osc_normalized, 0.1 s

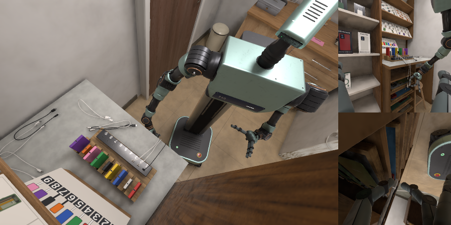R 291 -327 625, 49 44 -75, -87 30 -39, 54, tips 0 -9 145, 12 103 129, -12 21 146. L 165 169 940, 56 -80 20, -81 -58 -5, 126, tips 0 96 132, 12 -103 128, -12 -103 128. Base. Camera 589 -260 1848, -44 -3 -90, -31 94 12

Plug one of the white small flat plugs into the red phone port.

[0.008, 0.005, -0.002, 0.000, 0.000, 0.000, 0.14, 0.000, 0.000, 0.000, 0.000, 0.000, 0.000, 0.000, 0.000, 0.000, 0.000, 0.000, 0.000, 0.000, 0.000, 0.000, -1.00, 0.000, 0.000, 0.000, 0.000, 0.000, 0.000, 0.000, 0.000, 0.000, 0.000, 0.000, 0.000]
